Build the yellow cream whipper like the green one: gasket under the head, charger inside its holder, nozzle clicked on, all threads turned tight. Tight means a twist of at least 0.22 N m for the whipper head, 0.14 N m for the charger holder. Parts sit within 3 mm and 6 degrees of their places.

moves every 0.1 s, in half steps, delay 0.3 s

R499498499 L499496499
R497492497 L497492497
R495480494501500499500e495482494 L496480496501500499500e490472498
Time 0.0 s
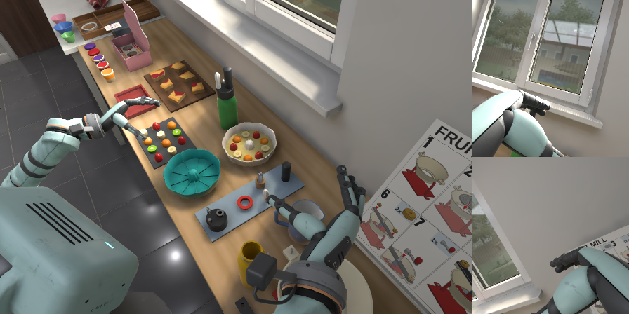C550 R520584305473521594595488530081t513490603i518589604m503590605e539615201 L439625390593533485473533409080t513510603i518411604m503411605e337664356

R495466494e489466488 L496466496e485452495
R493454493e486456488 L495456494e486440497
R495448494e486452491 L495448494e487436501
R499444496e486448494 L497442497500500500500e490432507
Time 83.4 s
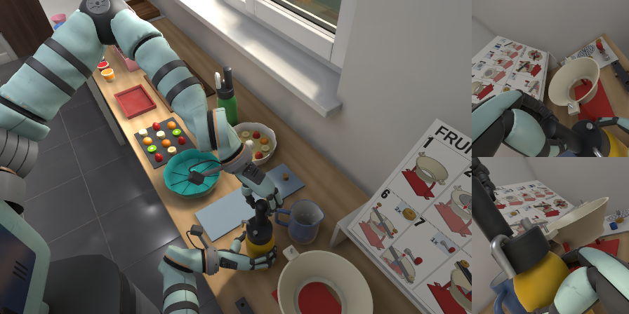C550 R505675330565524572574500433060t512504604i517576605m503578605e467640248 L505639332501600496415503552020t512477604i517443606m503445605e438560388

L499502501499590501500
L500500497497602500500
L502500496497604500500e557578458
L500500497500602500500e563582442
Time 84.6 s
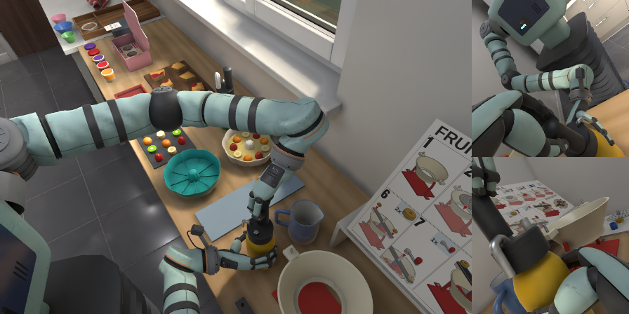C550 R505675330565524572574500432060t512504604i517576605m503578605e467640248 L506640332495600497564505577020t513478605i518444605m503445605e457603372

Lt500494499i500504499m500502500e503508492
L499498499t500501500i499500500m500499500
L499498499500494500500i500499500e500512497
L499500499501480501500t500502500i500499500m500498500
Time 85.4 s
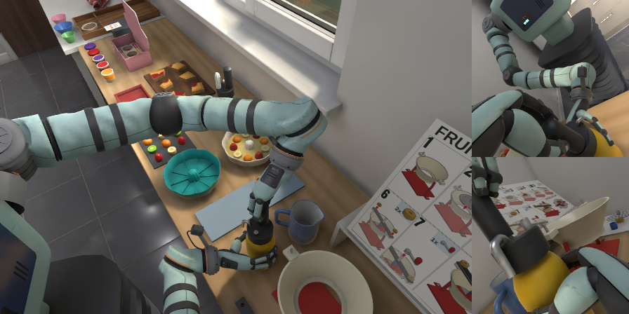C550 R505675330565524572574500433060t512504604i517576605m503578605e467640248 L506640332495600498554504584025t513480605i518442605m503443606e457606372

L497500497500392500500i500498500m501497500e433532551
L499500496501392501500
L499500496501392501500
L499502496500392500500e472496523
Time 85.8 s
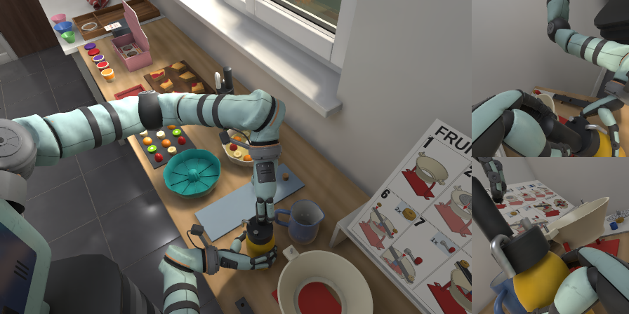C550 R505675330565524572574500433060t512504604i517576605m503578605e467640248 L506641333496600496478503598034t513484605i518437606m503437606e443614386

L499502496503392500500
L499502496504392502500
L500500494501392501500e538490473
L502500496503390500500
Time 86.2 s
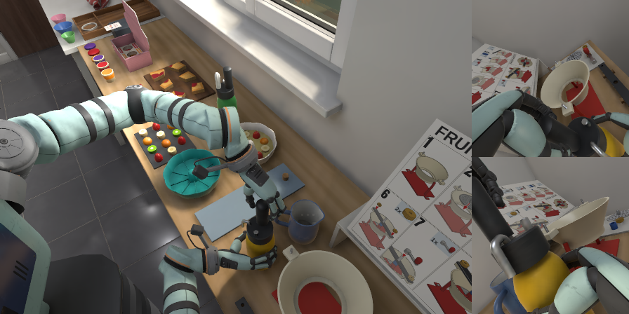C550 R505675330565524572574500433060t512504604i517576605m503578605e467640248 L506642332499600496413501550035t513484605i518437606m504437606e433615394

L502500496506390503500
L502500496506398503500
L501498499506438500500
hold
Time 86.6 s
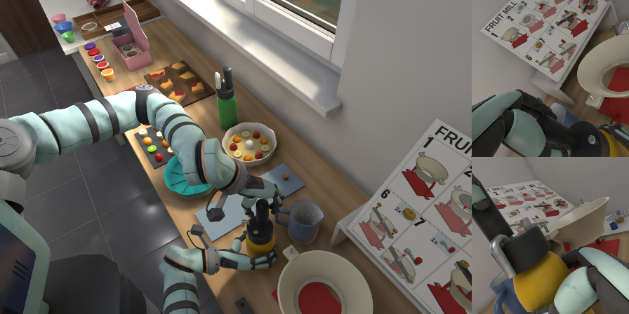C550 R505675330565524572574500432060t512504604i517576605m503578605e467639248 L506643332500600497405499469035t513484605i518437606m504437606e441612389

hold
hold
hold
hold
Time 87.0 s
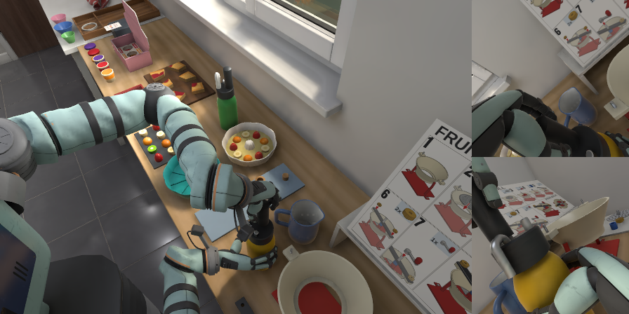C550 R505675330565524572574500432060t512504604i517576605m503578605e467639248 L507644332501600500423500436035t513484605i518437606m504437606e450606381

L497498497
hold
L497498497500498500500
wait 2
Lt500495500i500503500m500503500
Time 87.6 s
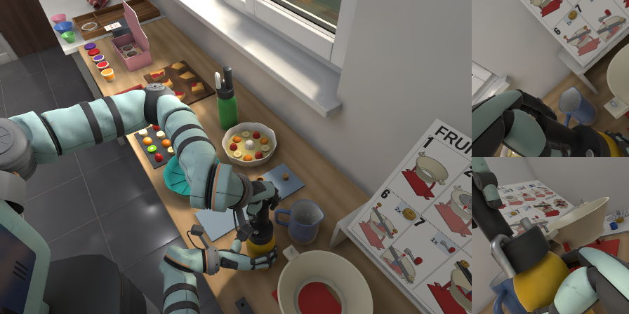C550 R505675330565524572574500432060t512504604i517576605m503578605e467639248 L506644332500600500423500436035t513484605i518437606m504437606e450606381

Lt500493500i500506500m500506500
hold
Lt500494500i500506500m500506500
Lt500499500i500506500m500506500
Li500504500m500501500
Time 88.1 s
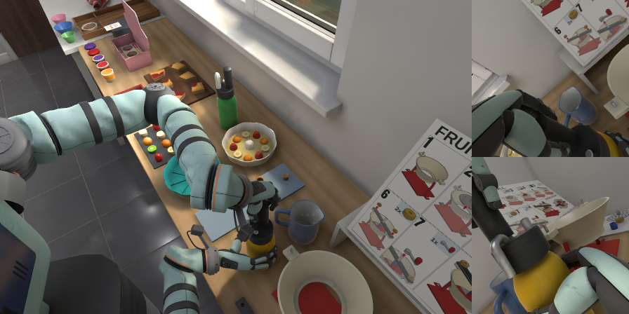C550 R505675330565524572574500433060t512504604i517576605m503578605e467639248 L506644332500600500423500436029t513481605i518439606m504440606e450606381

Lt500493498i500503499m500502499
Lt501487496i500505498m500502498
L497496497500508500500t501484495i500508497m500505498
L497496497500546500500
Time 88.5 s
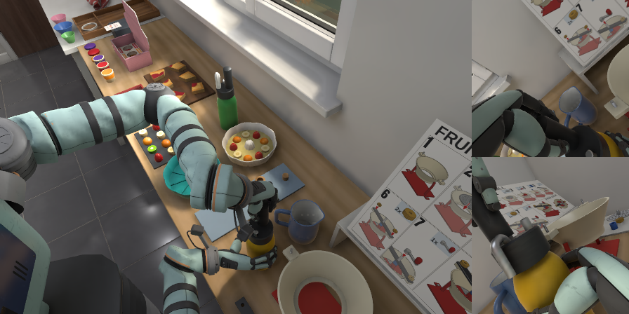C550 R505675330565524572574500433060t512504604i517576605m503578605e467639248 L506644332500600500423500436022t513479605i518444606m504444606e450606381

L497496497500586500500t501486496i499509497
L496496498500602500500
Rt502541490i501471497 L497496500500606500500m500506498
L499496499500606500500
